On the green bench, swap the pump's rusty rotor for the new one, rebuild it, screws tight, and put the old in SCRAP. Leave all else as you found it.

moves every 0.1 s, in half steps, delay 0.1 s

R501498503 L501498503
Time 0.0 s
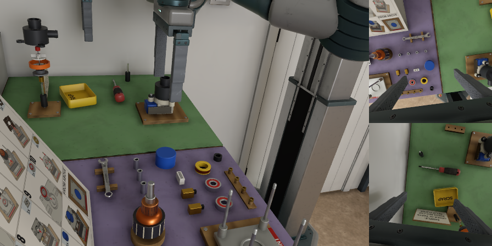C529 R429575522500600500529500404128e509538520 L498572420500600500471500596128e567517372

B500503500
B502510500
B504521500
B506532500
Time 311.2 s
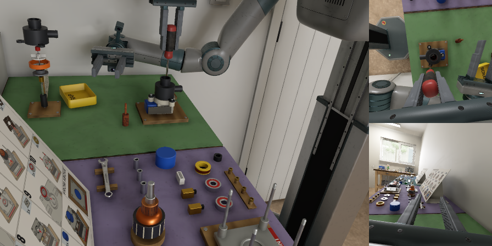C529 R456584464504500400400500496050e539587531 L497573497499600500407500464029e517492415

L501486498500408500500
L502490496500370500500e501492498
L502494496500352500500
L502498496500344500500
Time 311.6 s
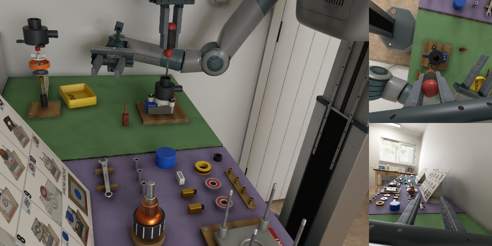C529 R455584464504500400400500496050e539587531 L497572497500600500426500433029e517492415

L501498498500342500500
L502498496500342500500e500496500
L502498496499342502500
L504498495499342502500
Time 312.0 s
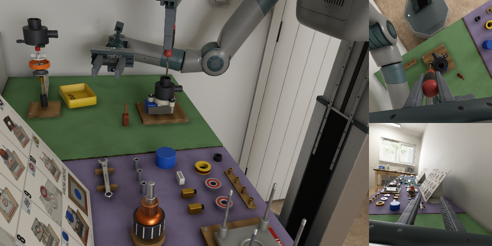C529 R455584464504500400400500496050e539587531 L497572497500600500500500400029e517491415

L506498496500342500500e500494500
L506498496500342500500
L503498497500342500500
L503498497500342500500e501494498
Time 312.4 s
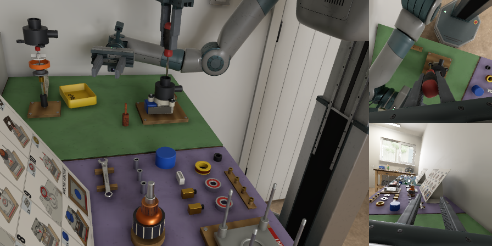C529 R456584464504500400400500496050e539587531 L497572496500600500575500434029e517490415

L503498497500342500500
L505498498500342500500
L505496498500342500500e500496500
L507496499500342500500
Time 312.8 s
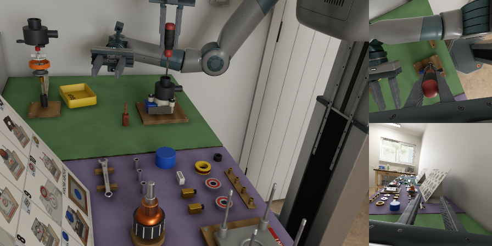C529 R455584464504500400400500496050e539587531 L497572496500600500599500513029e517489415

L504496500500342500500e500490504
L506498500500342500500
L504498500500342500500
L504498500500340500500e500492504
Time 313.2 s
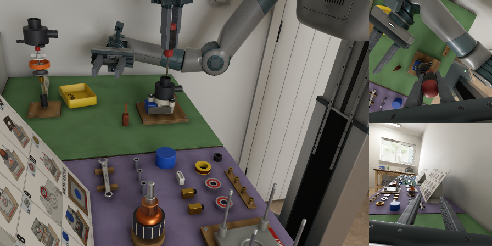C529 R456584464504500400400500496050e539587531 L497572496500600500555500583029e517487415

L504498500500340500500
L504500502500346500500e501486509
L504508502500384500500
L502516501500436500500
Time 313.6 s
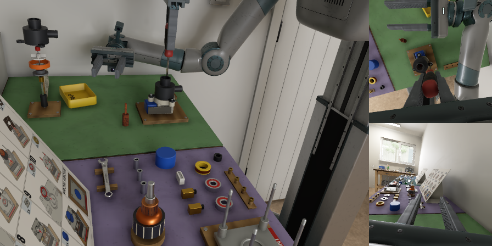C529 R455584464504500400400500496050e539587531 L498572496500600500474500596029e517486416

L503518497500514500500
L504512495500580500500
L504510495500626500500e499520497
L502510494500648500500e499518497
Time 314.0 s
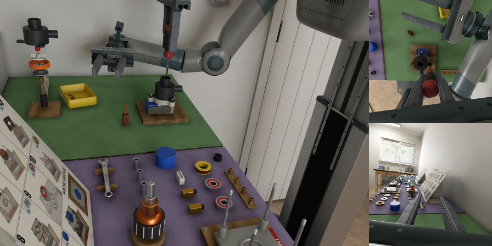C529 R456584464504500400400500496050e539587531 L498573497500600500461500592029e517486416

L502510496500656500500e499520497
L502510496500660500500e499518497
L502510496500662500500e499520497
L501510498500662500500e499518502
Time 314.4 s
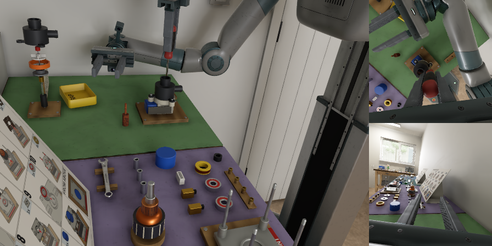C529 R456584464504500400400500496050e539587531 L498573496500600500539500592029e517487416

Re498500499 L501510498500660500500e500520500
L501510498500660500500e498520504
L501510498500660500500e499518497
Re498496499 L503510499500662500500e500518500
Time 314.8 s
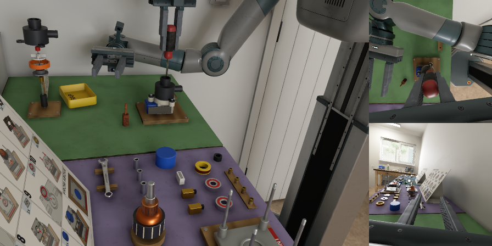C529 R456584464504500400400500496050e539588531 L497573496500600500595500532029e517489415

L502510501500662500500e500516500
L504510502500662500500e500518500
L504510502500660500500e500516500
L504510500501660498500e499518502
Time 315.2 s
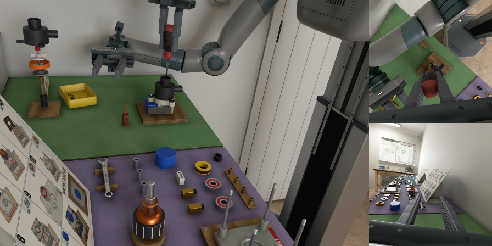C529 R456584464504500400400500496050e539587531 L497573496500600500586500449029e517490416

L504510500501660498500e500512500
L504510500501662498500
L507510499501662498500
L507510499500662500500
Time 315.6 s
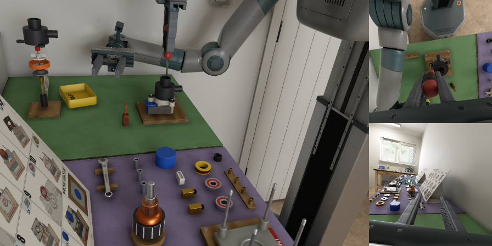C529 R456584464504500400400500496050e539587531 L497573497500600500519500402029e517490416

L504510500500660500500e498514499
L504510500501660498500e499512502
L504510500499658497500e499510502
L505510498500624500500
